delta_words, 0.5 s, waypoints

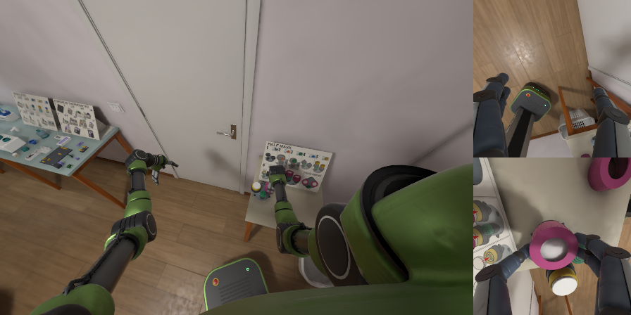R 225 938 493, -3 99 -14, -26 -14 -95, 60, tips 0 -38 144, 12 40 146, -12 39 146. L -419 802 506, -1 100 4, 63 -3 78, 126, tips 0 75 145, 12 -74 147, -12 -74 147. Base. Camera 1833, 0 79 62, 100 0 0

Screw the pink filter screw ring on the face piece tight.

R down 6 near 3 cw 43 close 15t500535488i500469493m500470493 L right 0 tipaway 0 B500500500
